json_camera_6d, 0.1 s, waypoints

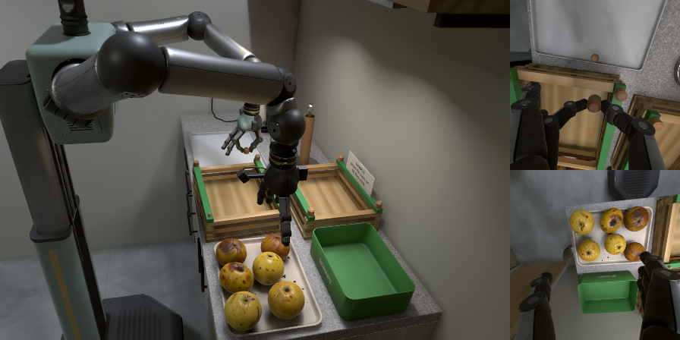R 51 109 896, -5 85 53, -21 -52 82, 126, tips 0 -75 145, 23 74 147, 0 74 147, -23 74 147. L -31 -82 1476, -12 85 51, 95 -6 32, 15, tips 0 16 144, 23 -85 142, 0 -17 145, -23 -80 144. Base. Camera 863, 5 -85 -53
{"right": {"position": [0.051, 0.109, 0.896], "rotation": [-0.976, 0.069, -0.206, -0.211, -0.525, 0.825], "gripper": 0.126, "thumb": [0.000, -0.075, 0.145], "index": [0.023, 0.074, 0.147], "middle": [0.000, 0.074, 0.147], "ring": [-0.023, 0.074, 0.147]}, "left": {"position": [-0.031, -0.082, 1.476], "rotation": [-0.303, -0.517, 0.801, 0.946, -0.060, 0.319], "gripper": 0.015, "thumb": [0.000, 0.016, 0.144], "index": [0.023, -0.085, 0.142], "middle": [0.000, -0.017, 0.145], "ring": [-0.023, -0.080, 0.144]}, "base": [0.000, 0.000, 0.000]}

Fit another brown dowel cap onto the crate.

{"right": {"position": [0.051, 0.109, 0.895], "rotation": [-0.976, 0.069, -0.206, -0.211, -0.525, 0.825], "gripper": 0.126, "thumb": [0.000, -0.075, 0.145], "index": [0.023, 0.074, 0.147], "middle": [0.000, 0.074, 0.147], "ring": [-0.023, 0.074, 0.147]}, "left": {"position": [-0.060, -0.032, 1.393], "rotation": [-0.303, -0.516, 0.801, 0.945, -0.056, 0.321], "gripper": 0.000, "thumb": [0.000, -0.008, 0.132], "index": [0.023, -0.083, 0.143], "middle": [0.000, 0.018, 0.126], "ring": [-0.023, -0.079, 0.144]}, "base": [0.000, 0.000, 0.000]}
